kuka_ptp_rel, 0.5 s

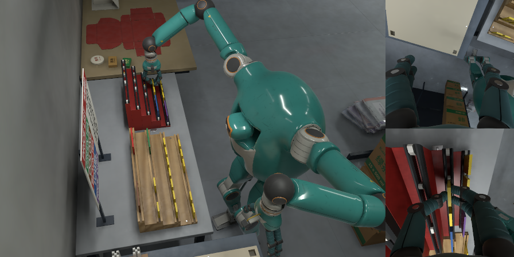R joints 51 114 -74 99 -70 57 9, 293 -598 893, -1 -1 -100, -97 24 1, 1, tips 0 -10 144, 12 8 146, -12 8 146. L joints 116 107 -82 113 -64 104 -58, 332 407 1155, 0 0 -100, 0 -100 0, 126, tips 0 75 145, 12 -74 147, -12 -74 147. Torso joints 476. Base. Camera 717 689 2083, -30 -58 -76, -90 42 4

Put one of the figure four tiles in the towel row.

R: GRIP(7.5)
R: SET_thumb({thumb_x 0.0, thumb_y -18.8, thumb_z 8.0})
R: SET_index({index_x 0.0, index_y 15.3, index_z 5.3})
R: SET_middle({middle_x 0.0, middle_y 15.7, middle_z 6.0})
